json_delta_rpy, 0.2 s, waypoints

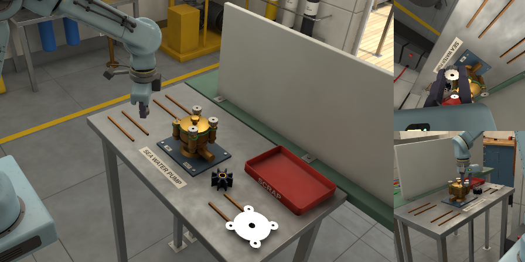R 479 -75 145, 0 0 -100, 65 76 0, 25. Base. Camera 31 -811 717, 52 61 -60, 78 -63 4

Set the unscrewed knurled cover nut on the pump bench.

{"arm": {"position": {"x": -4.6, "y": 4.5, "z": -19.9}, "rotation": {"roll": 0.0, "pitch": 0.0, "yaw": -23.2}, "grip": 0.21}, "base": {"forward": 0.1, "left": 0.0, "turn_left": 0.0}}
